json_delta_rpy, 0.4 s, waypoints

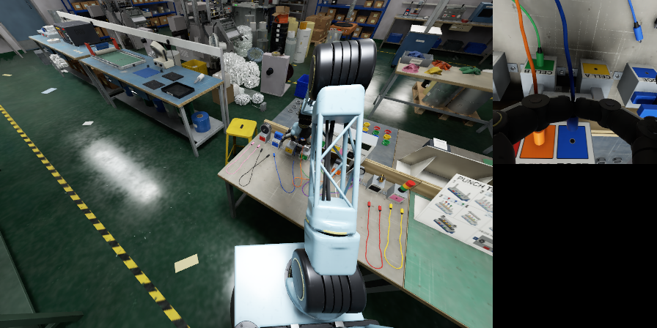R 804 -172 183, 25 -11 -96, 56 83 5, 0, tips 0 -14 158, 30 96 176, 0 8 161, -30 95 176. Base. Camera 17 200 902, 65 -3 -76, -5 -100 0

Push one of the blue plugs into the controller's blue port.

{"arm": {"position": {"x": 6.4, "y": -3.4, "z": 0.5}, "rotation": {"roll": -0.1, "pitch": 0.1, "yaw": 0.1}, "thumb": {"thumb_x": 0.0, "thumb_y": 5.0, "thumb_z": -3.0}, "index": {"index_x": 0.0, "index_y": 2.9, "index_z": -0.7}, "middle": {"middle_x": 0.0, "middle_y": -8.0, "middle_z": -5.1}, "ring": {"ring_x": 0.0, "ring_y": 2.6, "ring_z": -1.8}}, "base": {"forward": 0.5, "left": 0.0, "turn_left": 0.0}}
